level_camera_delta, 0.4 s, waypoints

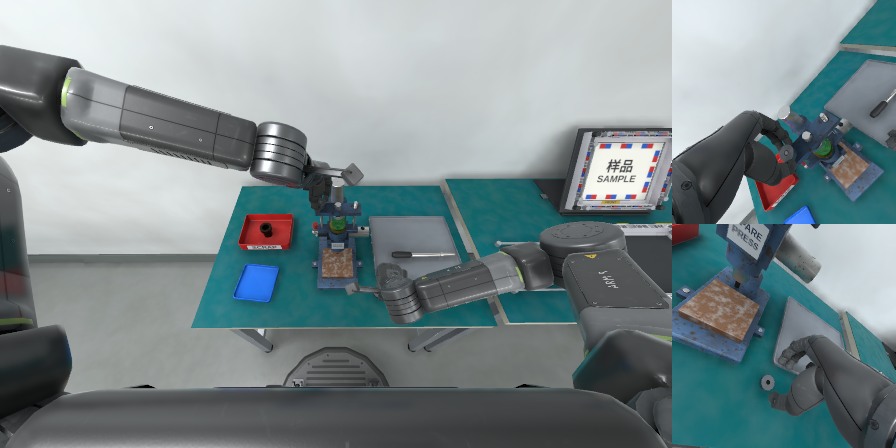R 134 642 257, 0 100 0, 17 0 99, 44, tips 15 17 124, 24 76 126, 6 76 125, -10 40 66, -21 39 59. L -38 383 359, -1 100 0, -26 0 -97, 19, tips 15 -29 124, 24 -64 125, 7 -63 125, -10 -43 56, -22 -42 51. Base. Head 0 52. Camera 1443, 0 79 61, 100 0 0

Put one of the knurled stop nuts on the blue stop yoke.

R500500500500500500499t500500500m500500500r500500500l500500500 L499501499499574499485t501481494i498510497m499510496r500500500l500500500 B500500500
